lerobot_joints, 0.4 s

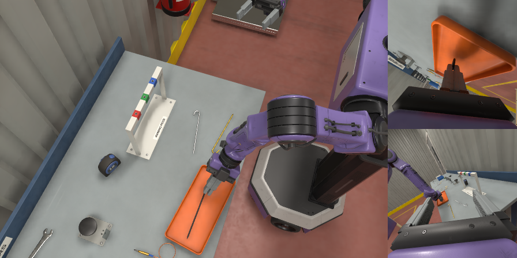R joints 140 75 27 132 40 -27 73, 446 -104 271, 35 93 -7, 90 -36 -24, 94. L joints 138 26 -2 130 42 64 -8, 407 430 42, 26 63 -73, -95 2 -32, 4. Torso joints 773. Camera 337 733 1101, 16 -42 -89, -94 -35 -1
{"right_j1.pos": 140.3, "right_j2.pos": 75.2, "right_j3.pos": 26.8, "right_j4.pos": 131.7, "right_j5.pos": 40.3, "right_j6.pos": -27.2, "right_j7.pos": 73.4, "right_grip.pos": 100, "left_j1.pos": 137.5, "left_j2.pos": 25.6, "left_j3.pos": -1.9, "left_j4.pos": 129.7, "left_j5.pos": 42.3, "left_j6.pos": 64.1, "left_j7.pos": -7.8, "left_grip.pos": 4, "t1.pos": 772.8}

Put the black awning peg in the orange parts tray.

{"right_j1.pos": 140.2, "right_j2.pos": 75.1, "right_j3.pos": 26.9, "right_j4.pos": 131.7, "right_j5.pos": 40.4, "right_j6.pos": -27.2, "right_j7.pos": 73.3, "right_grip.pos": 100, "left_j1.pos": 136.6, "left_j2.pos": 25.6, "left_j3.pos": -1.7, "left_j4.pos": 129.5, "left_j5.pos": 41.7, "left_j6.pos": 64.2, "left_j7.pos": -7.1, "left_grip.pos": 0, "t1.pos": 772.8}
